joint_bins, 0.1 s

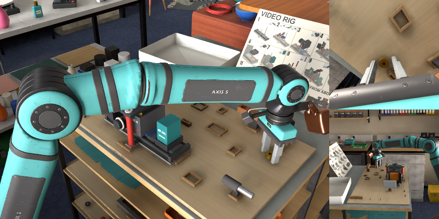R joints 46 19 81 0 80 -1, 604 -569 27, 0 0 -100, 70 71 -1, 40. Base. Camera -151 -637 665, 73 39 -57, 47 -88 -1

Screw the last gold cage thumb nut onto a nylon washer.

128 128 128 128 128 128 0 128 128 128
